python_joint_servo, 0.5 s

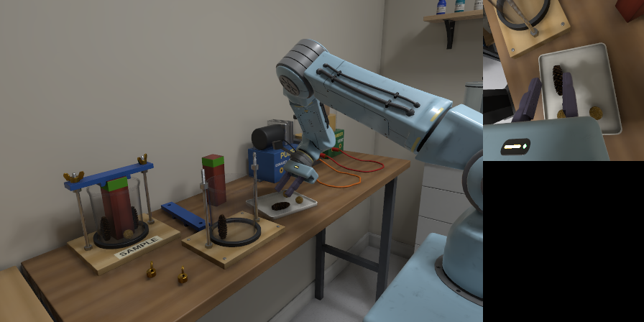R joints 0 64 -46 97 46 113 -16, 574 -117 62, 19 74 -65, 97 -25 1, 36. Torso joints 585. Base. Camera 32 588 406, 67 -68 -28, -72 -69 -4
arm.servo_j([-0.003, 1.114, -0.795, 1.691, 0.805, 1.979, -0.277])
arm.gripper.move(0.036)
torso.move(0.585)
base.move(0.000, 0.000, 0.000)

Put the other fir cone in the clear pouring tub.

arm.servo_j([0.002, 1.128, -0.790, 1.680, 0.807, 1.979, -0.272])
